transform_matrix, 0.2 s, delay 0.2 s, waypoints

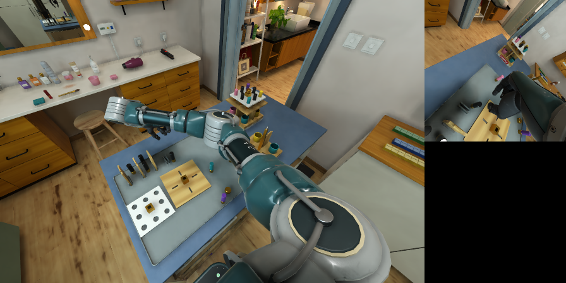R 662 -189 197, -7 -2 -100, 16 -99 1, 10, tips 15 29 124, 15 65 126, 6 43 74, -10 41 66, -22 39 60. Base. Head -39 48. Camera 160 -53 712, 50 -42 -76, -63 -78 2
matrix: 0.984 0.160 -0.073 0.662 0.159 -0.987 -0.023 -0.189 -0.076 0.011 -0.997 0.197; gripper: 0.010; thumb: 0.015 0.029 0.124; index: 0.015 0.065 0.126; middle: 0.006 0.043 0.074; ring: -0.010 0.041 0.066; little: -0.022 0.039 0.060
base: 0.000 0.000 0.000
head: -0.683 0.837

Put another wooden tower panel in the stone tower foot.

matrix: 0.996 0.035 -0.084 0.677 0.035 -0.999 -0.003 -0.123 -0.084 0.000 -0.996 0.167; ring: -0.010 0.041 0.065; little: -0.021 0.038 0.059
